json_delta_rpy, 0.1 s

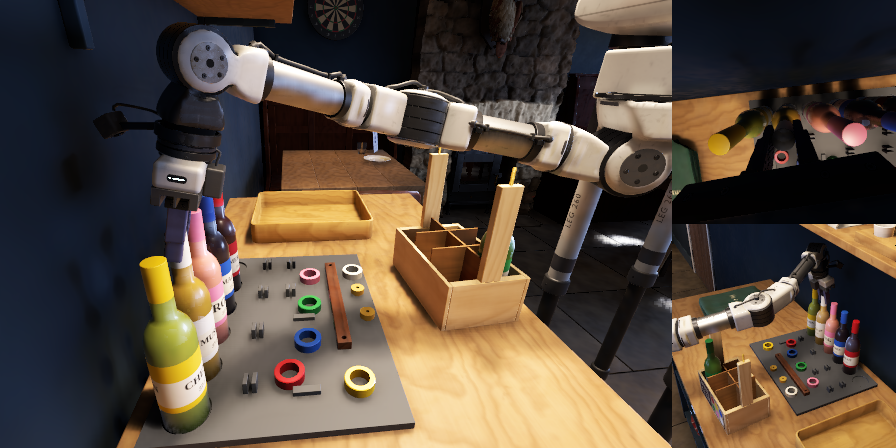R 958 66 224, 24 1 -97, 6 -100 1, 25. Base. Camera 829 481 427, -17 -90 -40, -98 18 2

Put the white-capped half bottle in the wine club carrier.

{"arm": {"grip": 0.00}}
